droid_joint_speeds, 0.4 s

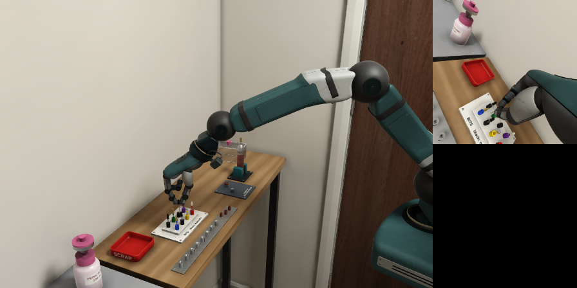R joints -38 33 82 28 0, 573 426 100, 0 0 -100, 79 62 0, 0, tips 15 39 124, 16 56 125, 7 44 69. Torso joints 475. Camera -141 1071 661, 62 -69 -39, -74 -67 0

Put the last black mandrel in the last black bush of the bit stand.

[0.15, 0.07, -0.08, 0.01, 0.00, 1.00, 0.000, 0.000, 0.000, 0.000, 0.000, 0.000, 0.000, 0.000, 0.000, 0.000]
